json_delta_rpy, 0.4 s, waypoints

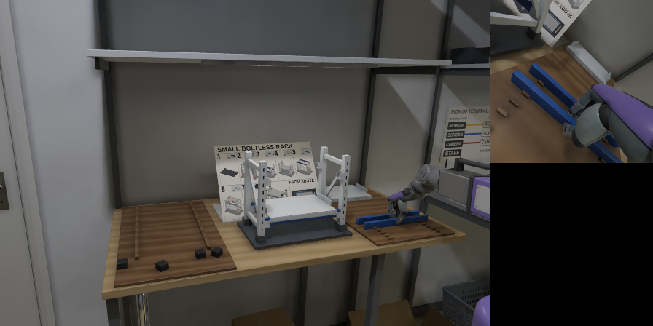R 755 -21 29, 0 0 -100, 97 25 0, 7, tips 15 37 121, 22 59 122, 5 59 123, -13 57 120, -28 56 107. Base. Camera -348 678 544, 96 -12 -25, -12 -99 1

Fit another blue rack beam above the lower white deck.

{"arm": {"position": {"x": 0.4, "y": -0.4, "z": 29.1}, "rotation": {"roll": 0.1, "pitch": -0.5, "yaw": -0.1}, "grip": 0.00, "thumb": {"thumb_x": 2.8, "thumb_y": 20.7, "thumb_z": -8.8}, "index": {"index_x": -0.7, "index_y": -10.5, "index_z": -2.7}, "middle": {"middle_x": 0.2, "middle_y": -6.9, "middle_z": -3.0}, "ring": {"ring_x": 0.6, "ring_y": -4.9, "ring_z": -1.9}, "little": {"little_x": 0.0, "little_y": -0.3, "little_z": -0.5}}, "base": {"forward": -0.2, "left": -0.7, "turn_left": 0.0}}
